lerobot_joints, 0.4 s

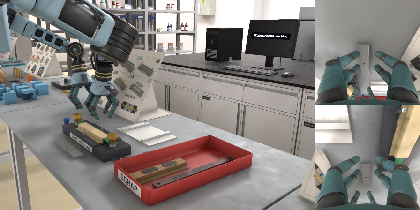R joints 62 3 -89 72 -113 71 70, 434 96 911, -1 19 -98, -100 0 1, 32, tips 19 -24 131, 19 24 131, -19 24 131, -19 -24 131. L joints 67 60 -97 93 -89 57 28, 453 268 903, -1 -26 -97, 100 -1 0, 34, tips 19 25 131, 19 -25 131, -19 -25 131, -19 24 131. Torso joints 831. Base. Camera -53 -843 1232, 60 75 -27, 78 -62 0
{"right_j1.pos": 61.6, "right_j2.pos": 2.6, "right_j3.pos": -88.9, "right_j4.pos": 71.5, "right_j5.pos": -112.7, "right_j6.pos": 71.0, "right_j7.pos": 69.8, "right_grip.pos": 29, "right_thumb_x.pos": 18.9, "right_thumb_y.pos": -24.4, "right_thumb_z.pos": 131.1, "right_index_x.pos": 18.6, "right_index_y.pos": 24.0, "right_index_z.pos": 131.0, "right_middle_x.pos": -18.6, "right_middle_y.pos": 24.2, "right_middle_z.pos": 131.1, "right_ring_x.pos": -18.6, "right_ring_y.pos": -24.2, "right_ring_z.pos": 131.3, "left_j1.pos": 67.4, "left_j2.pos": 60.5, "left_j3.pos": -96.8, "left_j4.pos": 92.8, "left_j5.pos": -89.2, "left_j6.pos": 56.7, "left_j7.pos": 28.2, "left_grip.pos": 30, "left_thumb_x.pos": 18.7, "left_thumb_y.pos": 24.6, "left_thumb_z.pos": 131.2, "left_index_x.pos": 18.6, "left_index_y.pos": -25.2, "left_index_z.pos": 131.2, "left_middle_x.pos": -18.6, "left_middle_y.pos": -25.0, "left_middle_z.pos": 130.7, "left_ring_x.pos": -18.6, "left_ring_y.pos": 24.3, "left_ring_z.pos": 130.8, "t1.pos": 831.1, "forward.pos": 0.0, "left.pos": 0.0, "turn_left.pos": 0.0}

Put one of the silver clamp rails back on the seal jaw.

{"right_j1.pos": 59.5, "right_j2.pos": -8.1, "right_j3.pos": -87.2, "right_j4.pos": 50.8, "right_j5.pos": -110.8, "right_j6.pos": 63.8, "right_j7.pos": 59.0, "right_grip.pos": 29, "right_thumb_x.pos": 18.9, "right_thumb_y.pos": -23.9, "right_thumb_z.pos": 131.0, "right_index_x.pos": 18.6, "right_index_y.pos": 23.6, "right_index_z.pos": 130.8, "right_middle_x.pos": -18.6, "right_middle_y.pos": 23.8, "right_middle_z.pos": 130.6, "right_ring_x.pos": -18.6, "right_ring_y.pos": -23.5, "right_ring_z.pos": 131.3, "left_j1.pos": 65.8, "left_j2.pos": 58.6, "left_j3.pos": -96.4, "left_j4.pos": 86.8, "left_j5.pos": -87.4, "left_j6.pos": 55.6, "left_j7.pos": 23.6, "left_grip.pos": 30, "left_thumb_x.pos": 18.6, "left_thumb_y.pos": 24.8, "left_thumb_z.pos": 131.4, "left_index_x.pos": 18.6, "left_index_y.pos": -25.4, "left_index_z.pos": 131.1, "left_middle_x.pos": -18.6, "left_middle_y.pos": -24.8, "left_middle_z.pos": 130.3, "left_ring_x.pos": -18.6, "left_ring_y.pos": 24.2, "left_ring_z.pos": 130.8, "t1.pos": 831.1, "forward.pos": 0.1, "left.pos": 0.1, "turn_left.pos": 0.0}
